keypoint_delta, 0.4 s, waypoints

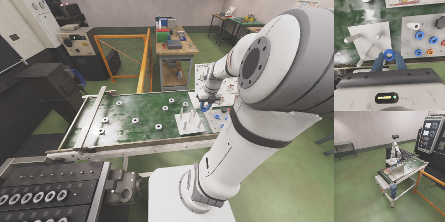R 215 461 436, 1 100 -1, 99 -1 12, 31. Base. Head -6 48. Camera 597, 0 74 67, 100 0 0

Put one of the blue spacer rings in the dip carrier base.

R408482520527500504466501497
